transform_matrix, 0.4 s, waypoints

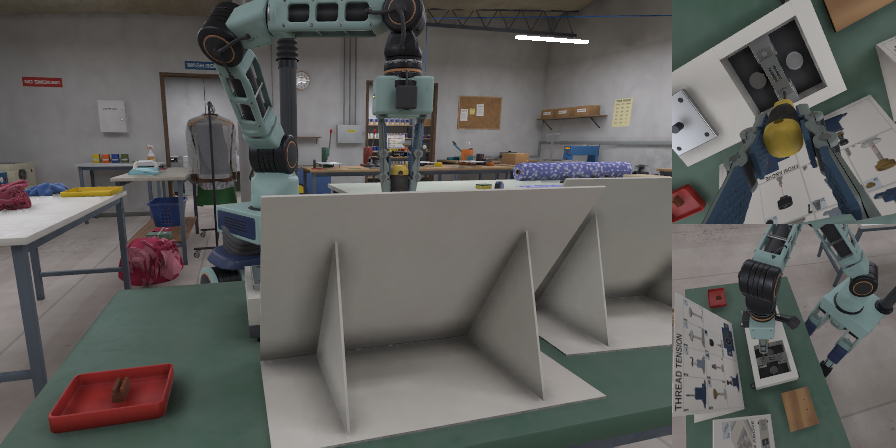R 512 -73 242, 0 -1 -100, 67 74 0, 30. Base. Camera 960 -654 318, -71 68 -20, 69 72 0
matrix: -0.741 0.672 0.001 0.512 0.672 0.741 -0.005 -0.073 -0.004 -0.003 -1.000 0.242; gripper: 0.030
base: 0.000 0.000 0.000

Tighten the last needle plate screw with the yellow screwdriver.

matrix: 0.004 1.000 -0.002 0.516 1.000 -0.004 -0.005 -0.071 -0.005 -0.002 -1.000 0.237; gripper: 0.001
